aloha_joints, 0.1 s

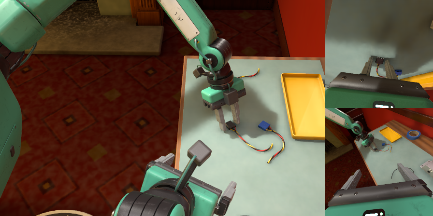R joints 68 34 -58 120 -105 65 14, 535 15 249, 28 73 -63, 92 -40 -5, 110. L joints -63 132 28 99 -55 27 -36, 617 326 15, 23 -34 -91, 83 56 0, 37. Torso joints 600. Camera 536 -304 789, -11 65 -75, 99 10 -6
[-1.098, 2.307, 0.494, 1.721, -0.959, 0.467, -0.636, 0.33, 1.196, 0.601, -1.008, 2.094, -1.838, 1.130, 0.241, 1.00, 0.600]

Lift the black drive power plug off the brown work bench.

[-1.103, 2.302, 0.498, 1.719, -0.960, 0.461, -0.642, 0.29, 1.196, 0.600, -1.007, 2.094, -1.838, 1.131, 0.242, 1.00, 0.600]
